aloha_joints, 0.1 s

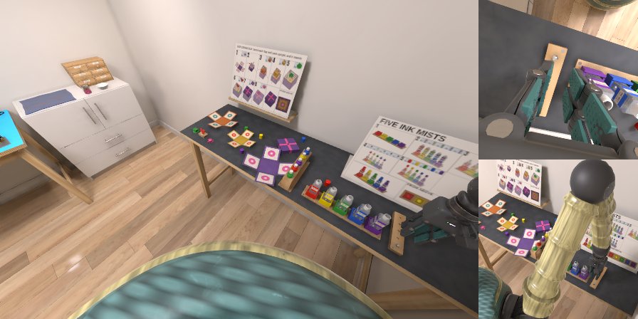R joints 162 18 -33 137 -11 -19 0, 418 -485 101, 1 1 -100, 45 89 2, 24. Torso joints 594. Camera 127 15 623, 67 14 -73, 21 -98 0
[2.826, 0.317, -0.584, 2.388, -0.196, -0.323, 0.001, 0.22, 0.594]

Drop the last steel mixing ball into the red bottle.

[2.763, 0.344, -0.591, 2.389, -0.206, -0.253, -0.005, 0.22, 0.594]
